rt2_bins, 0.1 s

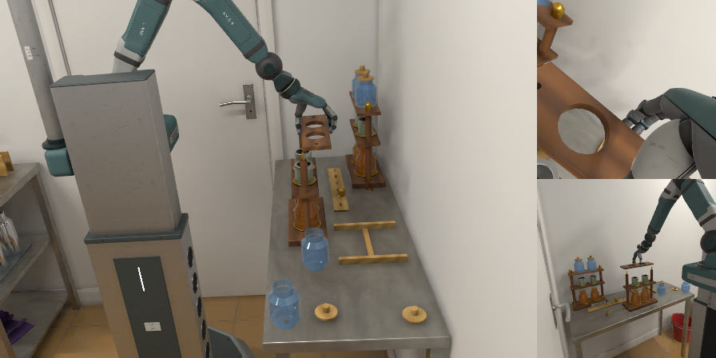R 116 -513 324, 6 -2 -100, -1 -100 2, 75, tips 15 3 125, 24 93 126, 6 93 125. Base. Camera -1290 -473 847, 90 7 -43, 4 -100 -9

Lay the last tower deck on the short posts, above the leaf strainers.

0 128 137 127 128 128 128 96 128 128 128 128 128 128 128 128 128 128 128 128
